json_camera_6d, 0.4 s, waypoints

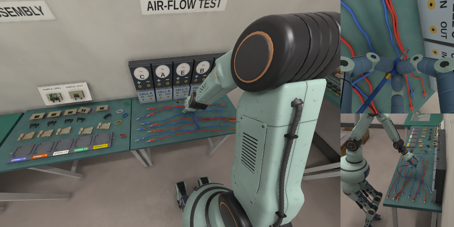R 122 -56 771, -4 1 100, 63 -77 3, 9, tips 0 -15 133, 7 4 132, -12 7 133. Base. Head -10 54. Camera 693, 0 -59 -81
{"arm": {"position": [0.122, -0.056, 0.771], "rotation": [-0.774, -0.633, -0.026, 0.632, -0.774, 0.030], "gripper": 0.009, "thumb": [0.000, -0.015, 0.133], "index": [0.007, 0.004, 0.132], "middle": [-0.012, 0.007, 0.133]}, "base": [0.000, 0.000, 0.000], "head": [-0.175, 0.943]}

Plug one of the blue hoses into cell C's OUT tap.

{"arm": {"position": [0.130, -0.089, 0.850], "rotation": [-0.702, -0.709, -0.065, 0.712, -0.697, -0.082], "gripper": 0.000, "thumb": [0.000, -0.006, 0.126], "index": [0.006, 0.003, 0.131], "middle": [-0.003, -0.003, 0.124]}, "base": [0.000, 0.000, 0.000], "head": [-0.177, 0.940]}
